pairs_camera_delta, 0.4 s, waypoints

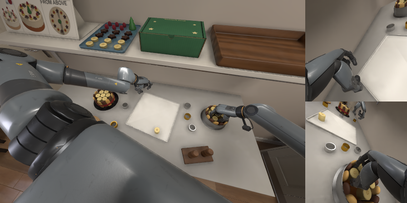R 397 102 646, -1 56 83, -70 -60 39, 17, tips 16 22 123, 25 68 125, 6 44 71, -13 40 64. L -56 -79 722, 0 56 83, -71 58 -39, 19, tips 17 -22 108, 26 -71 109, 6 -44 75, -13 -40 67. Base. Head 30 56. Camera 660, 0 -56 -83

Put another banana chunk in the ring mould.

R: position x=-2 y=+1 z=+0 rotation rx=-0.1 ry=+0.0 rz=-0.2 grip=-1 thumb thumb_x=+0 thumb_y=+0 thumb_z=+0 index index_x=+0 index_y=+1 index_z=+0 middle middle_x=+0 middle_y=+0 middle_z=+0 ring ring_x=+0 ring_y=+0 ring_z=+0 | L: position x=+0 y=+0 z=+0 grip=+1 thumb thumb_x=+0 thumb_y=+0 thumb_z=+0 index index_x=+0 index_y=+0 index_z=+0 middle middle_x=+0 middle_y=+0 middle_z=-1 ring ring_x=+0 ring_y=+0 ring_z=-1 | base forward=+0 left=+0 turn_left=+0.0
